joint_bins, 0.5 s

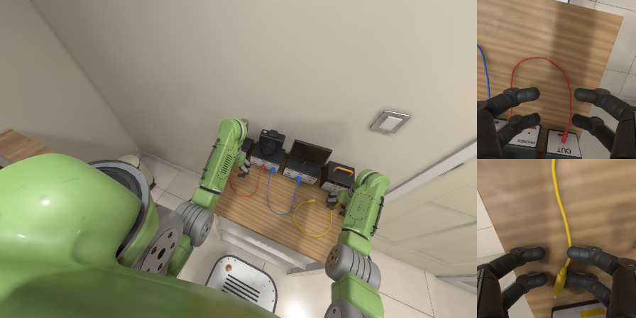R joints 10 9 36 55 136 125 48, 550 -280 0, 0 1 -100, 20 98 1, 25, tips 19 -20 130, 18 20 131, -18 21 131, -18 -20 131. L joints 3 -28 88 55 118 151 35, 459 216 129, 0 0 -100, -17 98 0, 40, tips 19 28 131, 18 -28 131, -18 -28 131, -18 28 131. Torso joints 747. Base. Camera 101 31 747, 56 26 -79, 42 -91 0

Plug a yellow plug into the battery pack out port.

125 132 122 130 128 126 160 66 128 128 128 128 128 128 128 128 128 128 128 128 128 129 128 127 128 128 128 82 128 128 128 128 128 128 128 128 128 128 128 128 128 128 128 128
